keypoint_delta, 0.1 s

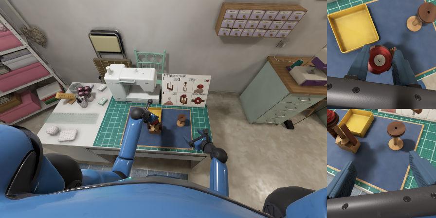R 182 737 302, -35 60 72, 90 -1 44, 94. L -66 734 435, 30 84 45, 83 0 -55, 41. Base. Camera 977, 0 83 56, 100 0 0

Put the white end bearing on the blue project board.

R500500500 L499517498495500504506500497 B500500500
